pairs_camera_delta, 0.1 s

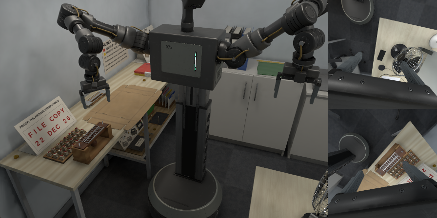R -328 -32 1293, 2 85 53, -85 30 -44, 110. L 473 -44 964, 2 85 52, 91 20 -36, 110. Base. Camera 976, -2 -85 -52

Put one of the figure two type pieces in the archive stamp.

R: position x=-46 y=+13 z=+36 rotation rx=+0.1 ry=+13.4 rz=+8.8 | L: position x=+0 y=+0 z=+0 rotation rx=+0.0 ry=+0.0 rz=-0.1 | base forward=+0 left=+0 turn_left=+0.0
